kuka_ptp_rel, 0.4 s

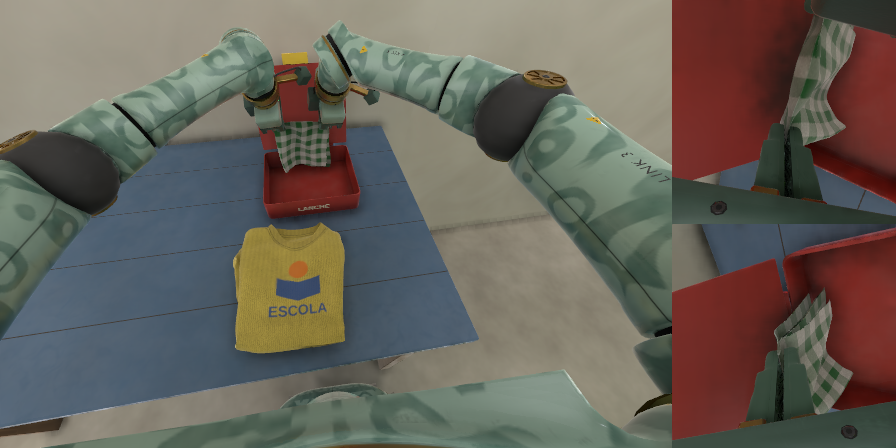R joints 98 7 -91 50 -127 74 114, 721 -44 160, 48 12 -87, -87 -3 -49, 3. L joints 91 9 -76 55 82 -83 -19, 720 62 163, 50 -9 -86, -87 -3 -50, 3. Torso joints 284. Base. Head -7 54. Camera 160 -9 509, 58 -7 -81, -12 -99 0

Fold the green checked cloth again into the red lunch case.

R: PTP_REL {A1 0.01, A2 0.03, A3 0.00, A4 0.07, A5 -0.02, A6 0.01, A7 0.03}
R: GRIP(0.0)
L: PTP_REL {A1 0.02, A2 -0.11, A3 0.03, A4 -0.25, A5 -0.01, A6 0.08, A7 -0.17}
L: GRIP(0.0)
